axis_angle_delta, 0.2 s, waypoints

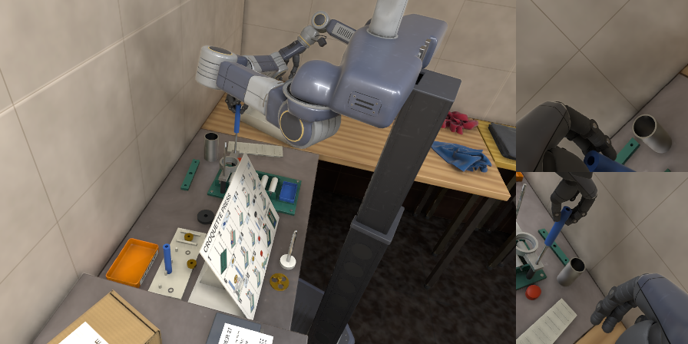R 422 -401 1158, 0 0 -100, 71 70 0, 27, tips 15 26 124, 24 68 126, 6 68 125, -10 40 66, -22 39 60. L 475 -153 1093, 3 1 -100, -99 -14 -3, 9, tips 15 -34 123, 24 -57 125, 5 -59 125, -10 -43 56, -22 -42 51. Base. Camera -123 825 1744, 34 -69 -63, -85 -52 10

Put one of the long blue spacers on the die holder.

right position: 0.0 0.0 0.0; rotation: 0.57 -0.82 -0.11 0.4; gripper: 2.8; thumb: -0.1 -0.1 0.0; index: 0.0 -0.1 0.0; middle: 0.0 0.0 0.1; ring: 0.0 0.0 0.0; little: 0.0 0.0 0.0
left position: -0.1 0.0 -5.1; rotation: -0.99 0.12 0.00 1.0; gripper: 0.0; thumb: 0.3 -2.1 -0.8; index: -0.3 1.4 -0.6; middle: 0.0 1.0 -0.5; ring: 0.0 0.0 0.0; little: 0.1 0.1 0.1
base: 0.0 0.0 0.0
